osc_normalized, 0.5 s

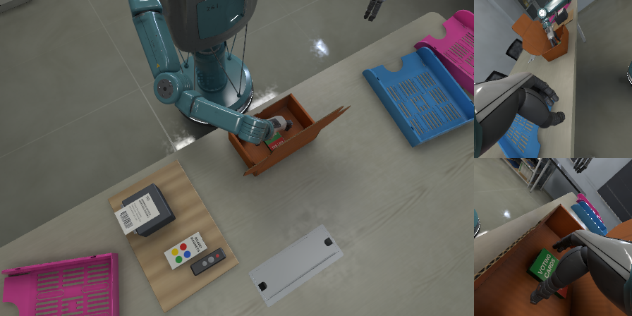R 608 -85 771, 0 0 -100, 0 100 0, 96, tips 15 -12 123, 21 104 125, 4 106 125. L 451 431 908, 0 0 -100, -57 82 0, 26, tips 15 -26 124, 21 -67 125, 4 -67 125. Base. Camera 902 -425 1744, -28 18 -94, 55 84 0

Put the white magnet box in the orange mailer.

[0.005, -0.024, 0.405, 0.000, 0.000, 0.000, -1.00, 0.000, 0.000, 0.000, 0.000, 0.000, 0.000, 0.000, 0.000, 0.000, 0.000, 0.000, 0.000, 0.000, 0.000, 0.000, 0.46, 0.000, 0.000, 0.000, 0.000, 0.000, 0.000, 0.000, 0.000, 0.000, 0.000, 0.000, 0.000]
